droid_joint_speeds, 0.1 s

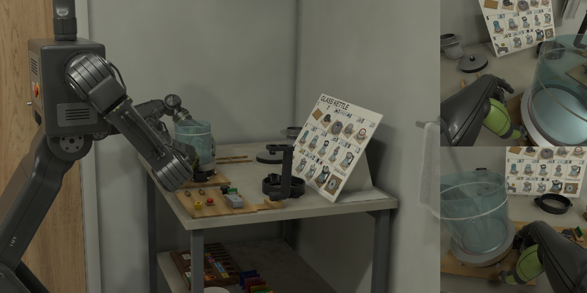R joints 36 14 -79 112 -6 -81 115, 398 100 54, 18 55 -81, 95 -31 0, 49, tips 16 3 124, 14 91 125, 6 44 75, -10 40 66, -21 39 59. L joints 24 29 -3 79 70 -77 -10, 520 244 54, -20 -53 -82, -94 34 1, 50, tips 13 -2 124, 16 -90 126, 6 -44 74, -10 -40 66, -21 -39 59. Torso joints 455. Base. Camera -295 -1799 623, 39 89 -24, 92 -40 0

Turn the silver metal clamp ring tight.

[-0.26, -0.65, -0.22, -0.25, -0.55, -0.75, 0.37, 0.51, 0.000, 0.000, 0.000, 0.000, 0.000, 0.000, 0.000, 0.000, 0.000, 0.000, 0.000, 0.000, 0.000, 0.000, 0.000, 0.76, -0.32, -0.36, -1.03, 0.04, -0.15, -0.59, 0.52, -0.005, -0.011, 0.007, 0.000, 0.000, 0.000, 0.000, 0.000, 0.000, 0.000, 0.000, 0.000, 0.000, 0.000, 0.000, 0.004, 0.000, 0.000, 0.00]
